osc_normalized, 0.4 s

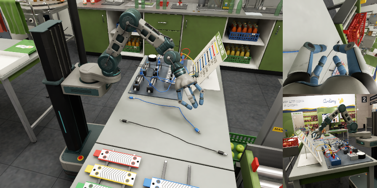R 703 -246 967, 51 -53 -68, -19 -84 52, 35, tips 0 -27 158, 27 0 158, 0 27 158, -27 0 157. Base. Camera 572 -1043 1584, -14 80 -59, 99 17 -1

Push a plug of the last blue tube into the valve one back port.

[-0.261, -0.107, -0.068, -0.055, -0.042, -0.215, 0.56, 0.000, 0.000, 0.000, 0.000, 0.000, 0.000, 0.000, 0.000, 0.000, 0.000, 0.000, 0.000, 0.000, 0.000, 0.000]
